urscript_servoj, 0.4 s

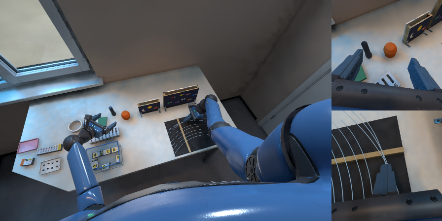R joints 25 29 39 -146 89 -123, 522 -285 22, -1 63 -78, 100 2 -1, 0. L joints 15 0 97 50 -62 107, 579 194 168, 69 -51 -51, -67 -72 -17, 94. Torso joints 742. Base. Head -16 57. Camera 98 -19 893, 52 -15 -84, -28 -96 0
servoj([0.4388, 0.5109, 0.6881, -2.5455, 1.5474, -2.1450]) # right
rq_move(255) # right
servoj([0.2617, 0.0031, 1.6873, 0.8667, -1.0851, 1.8616]) # left
rq_move(0) # left
set_torso([0.742])
set_base([0.000, 0.000, 0.0000])
set_head([-0.2797, 0.9954])

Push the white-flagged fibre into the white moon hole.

servoj([0.4372, 0.4977, 0.7242, -2.5512, 1.5748, -2.1444]) # right
set_head([-0.2779, 0.9953])
